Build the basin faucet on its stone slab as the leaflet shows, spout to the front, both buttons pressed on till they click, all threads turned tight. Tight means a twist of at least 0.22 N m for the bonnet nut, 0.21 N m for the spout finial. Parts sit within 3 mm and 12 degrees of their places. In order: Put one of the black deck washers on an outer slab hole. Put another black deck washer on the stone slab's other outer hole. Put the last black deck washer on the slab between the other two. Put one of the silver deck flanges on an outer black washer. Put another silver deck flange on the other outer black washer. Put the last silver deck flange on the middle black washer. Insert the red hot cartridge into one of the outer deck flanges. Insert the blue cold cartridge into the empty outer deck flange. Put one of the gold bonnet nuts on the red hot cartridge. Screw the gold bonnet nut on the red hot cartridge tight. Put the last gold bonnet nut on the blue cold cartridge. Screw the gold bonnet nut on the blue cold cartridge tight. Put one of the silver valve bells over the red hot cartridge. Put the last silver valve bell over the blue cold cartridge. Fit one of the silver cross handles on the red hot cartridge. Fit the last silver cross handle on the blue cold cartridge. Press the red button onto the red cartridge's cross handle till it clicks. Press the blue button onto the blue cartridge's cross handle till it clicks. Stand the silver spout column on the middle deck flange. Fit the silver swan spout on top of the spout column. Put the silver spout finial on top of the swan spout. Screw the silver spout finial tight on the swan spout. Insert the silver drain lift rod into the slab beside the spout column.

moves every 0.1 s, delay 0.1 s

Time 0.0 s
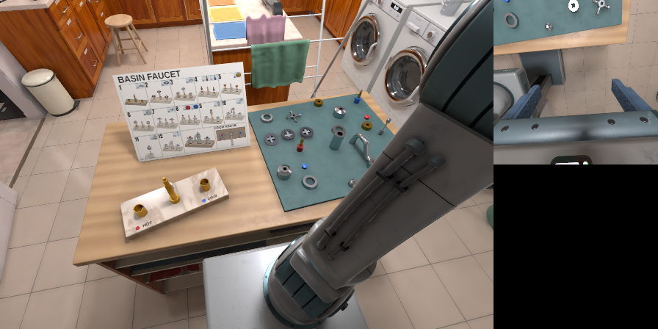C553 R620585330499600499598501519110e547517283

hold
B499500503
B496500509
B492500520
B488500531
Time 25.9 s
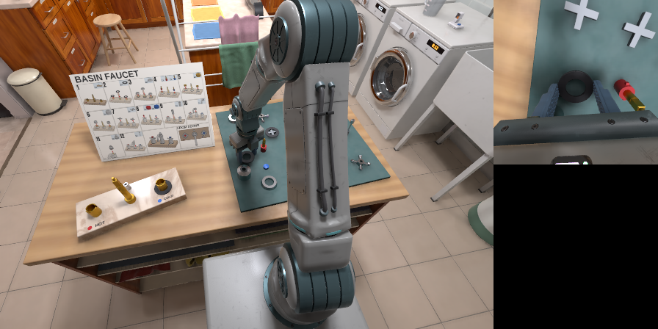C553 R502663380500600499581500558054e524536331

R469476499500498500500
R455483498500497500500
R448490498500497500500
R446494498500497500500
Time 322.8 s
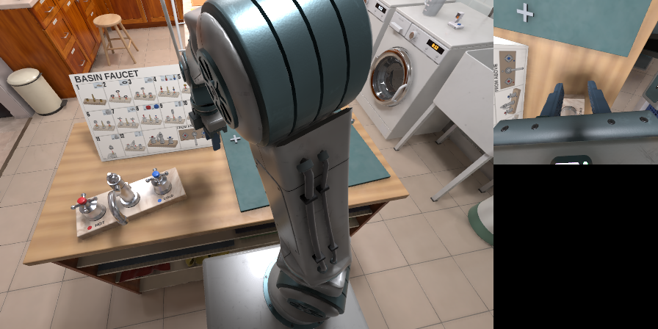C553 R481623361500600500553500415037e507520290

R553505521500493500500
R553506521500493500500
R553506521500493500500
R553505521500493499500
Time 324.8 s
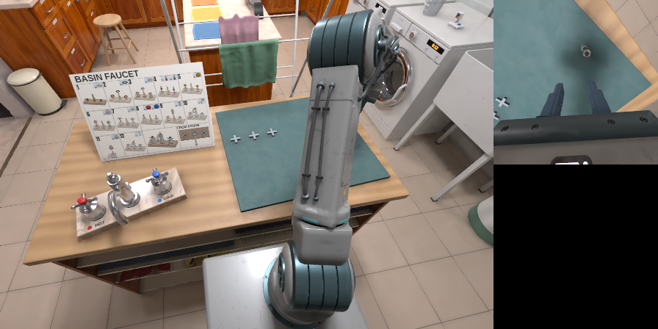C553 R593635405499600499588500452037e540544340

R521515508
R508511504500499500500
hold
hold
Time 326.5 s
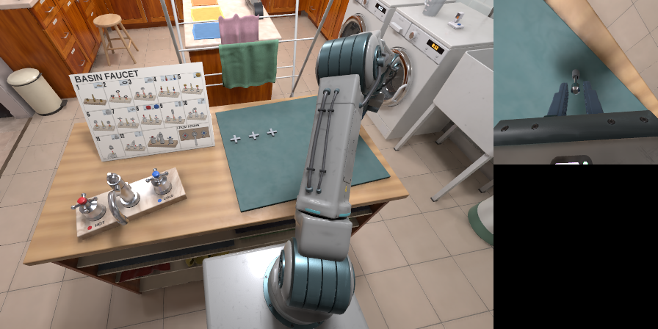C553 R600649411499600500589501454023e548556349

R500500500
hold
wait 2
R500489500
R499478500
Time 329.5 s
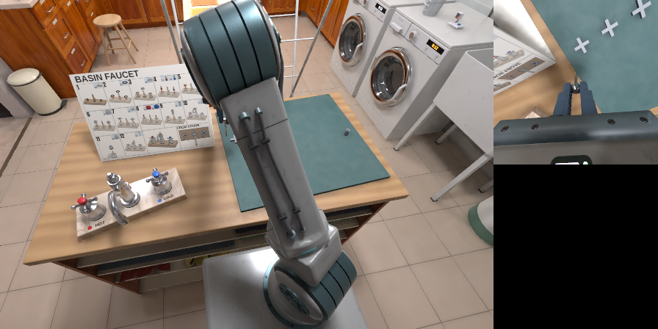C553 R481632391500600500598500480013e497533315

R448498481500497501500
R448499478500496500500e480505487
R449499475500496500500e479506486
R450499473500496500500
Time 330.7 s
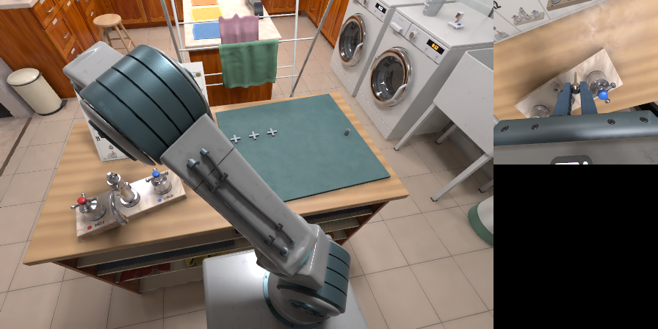C553 R419630356501600500600499496013e476538298

R472506476
R485512487500499501500
R494510496500499501500
hold
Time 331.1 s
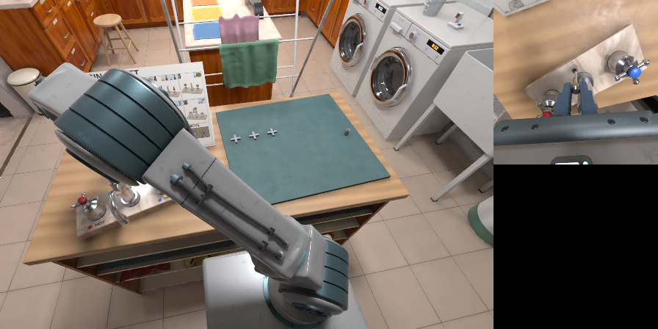C553 R407633345501600500600499499013e470541294

hold
R501499500
R501500500
R501502500500500499500
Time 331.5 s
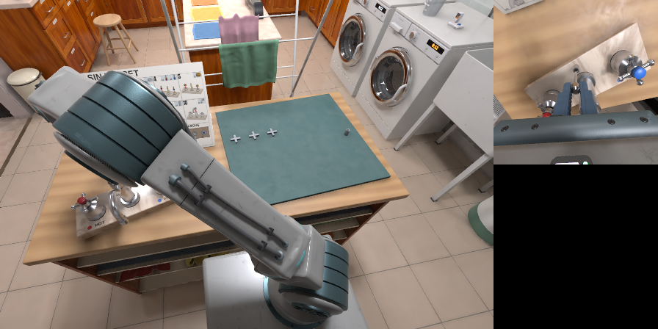C553 R406634345500600500600500500013e470542294

R500504500499500498500
R500505501
R501506501
R501505500
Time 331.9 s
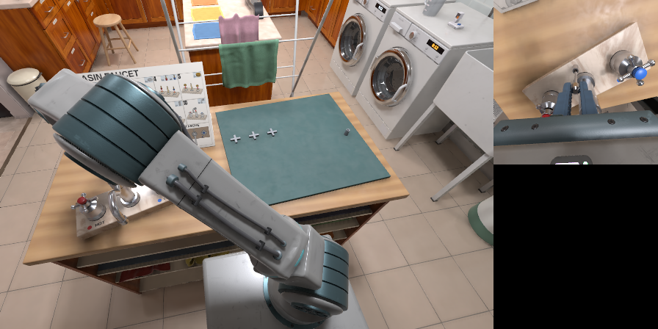C553 R406635345502600499600498500013e469543294

R500505499
R500505500
R500506500
R501506500
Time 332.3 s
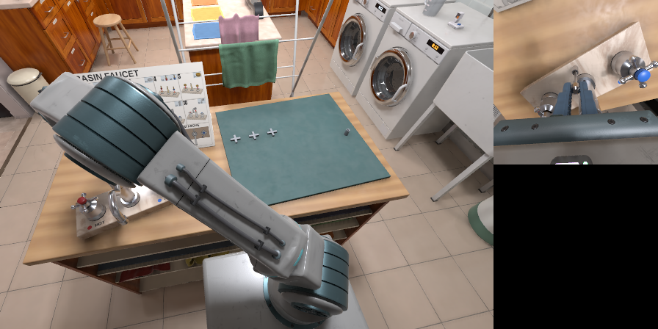C553 R407637345502600499600498500013e468544295

R501506500
R501505500
R501505500
R501505499
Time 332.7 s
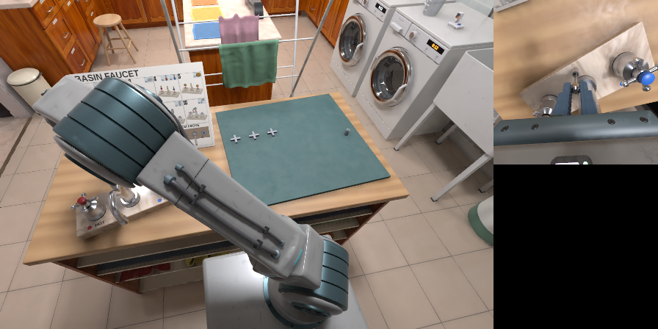C553 R407640345502600499600498500013e468544295

R500506499
R500506499e495504498
R501505500
hold
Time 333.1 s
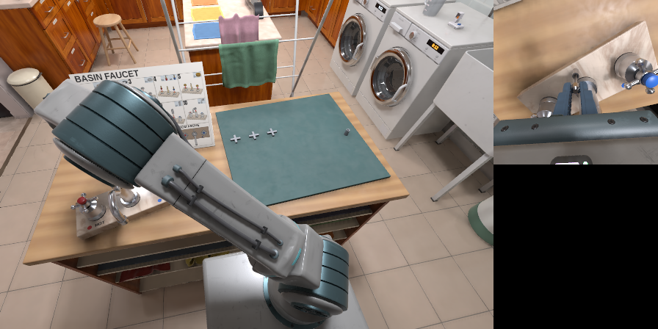C553 R406643345502600499600498500013e467545295

hold
R501500500
R501500500500500499500
R501500500500500499514
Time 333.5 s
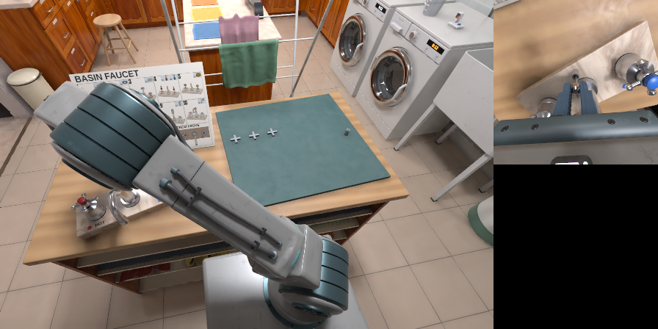C553 R407643345501600499600499500013e466546295

hold
hold
hold
hold
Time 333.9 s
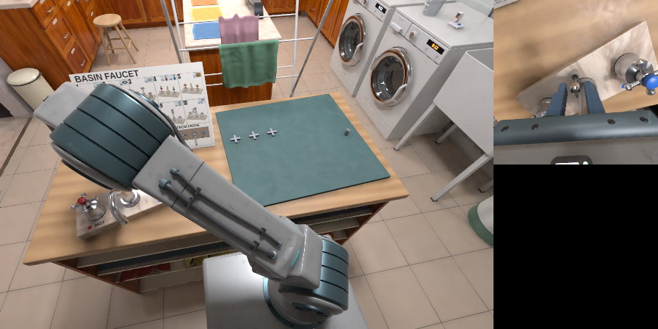C553 R407643345502600499600498500027e466546295

hold
R500487500
R500472500
R500457500
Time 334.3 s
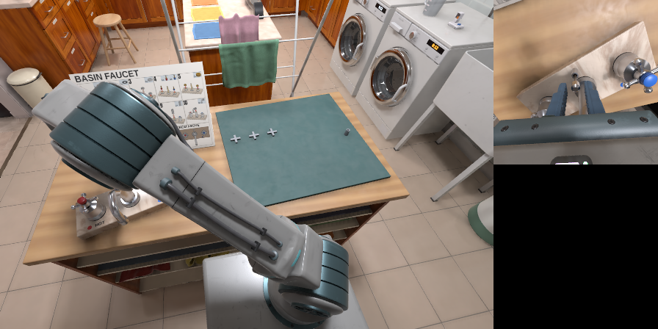C553 R407640345502600499600498500027e467545294

R500449499500500500540
R502445498500500500540
R508447496500500500540
R521460489500500500540
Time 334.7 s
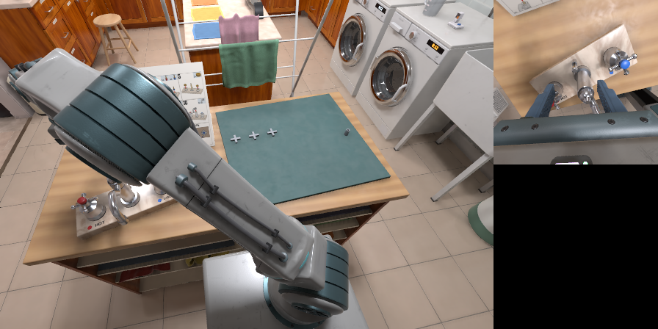C553 R407618344502600500600498500076e473539293

R531475482500500500535
R529487482
R520494489
R509499495
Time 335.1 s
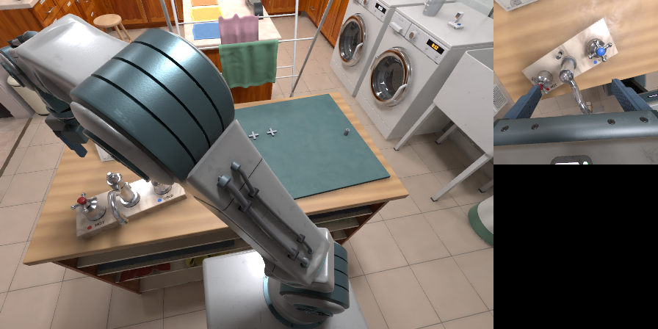C553 R418608338501600500600499500110e484530287

hold
hold
hold
hold
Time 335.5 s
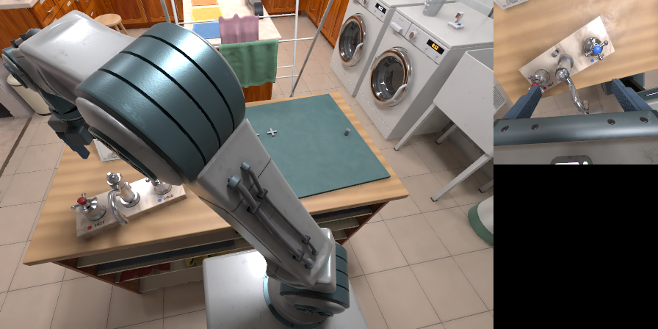C553 R420608337502600500600498500110e487528286

hold
hold
hold
hold
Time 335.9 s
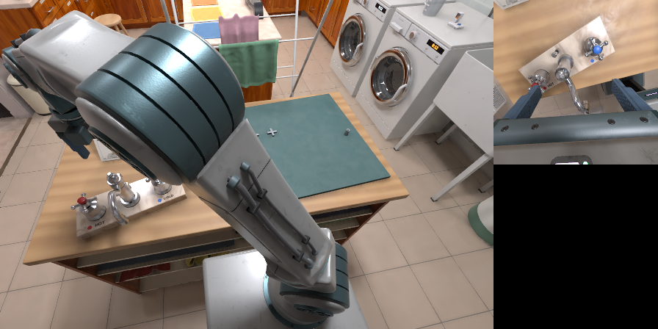C553 R419608337502600500600498500110e487528286

hold
hold
hold
hold
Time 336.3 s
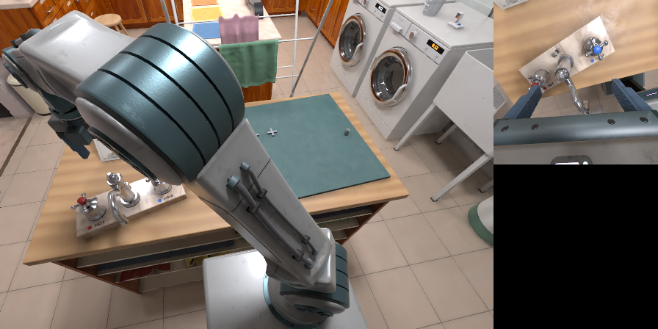C553 R419608337502600500600498500110e487528286

done
